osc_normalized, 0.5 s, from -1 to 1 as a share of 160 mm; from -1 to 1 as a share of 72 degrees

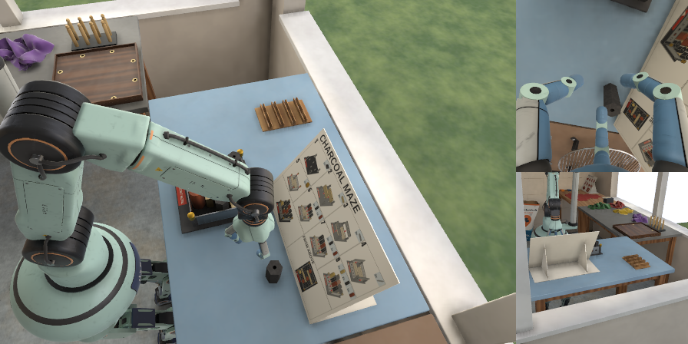R 395 -77 134, -1 1 -100, 97 -25 -2, 56, tips 0 -36 146, 31 18 146, -31 18 146. Base. Camera 321 -381 932, 14 53 -84, 97 -24 1

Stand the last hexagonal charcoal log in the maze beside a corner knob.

[0.228, -0.368, -0.090, 0.000, -0.001, 0.018, 0.22, 0.000, 0.000, 0.000, 0.000, 0.000, 0.000, 0.000, 0.000, 0.000, 0.000, 0.000, 0.000]
